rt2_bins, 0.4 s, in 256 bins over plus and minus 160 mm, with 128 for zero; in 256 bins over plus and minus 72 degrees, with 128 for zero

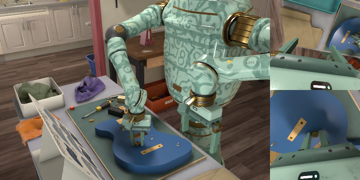R 389 51 67, 0 0 -100, 80 -60 0, 28. L 354 352 264, 0 -1 -100, -1 -100 1, 110. Base. Camera 818 800 733, -44 -78 -44, -86 51 -3

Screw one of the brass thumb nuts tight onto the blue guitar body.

0 128 128 128 128 128 127 217 128 128 128 128 128 128 0 128 128 128
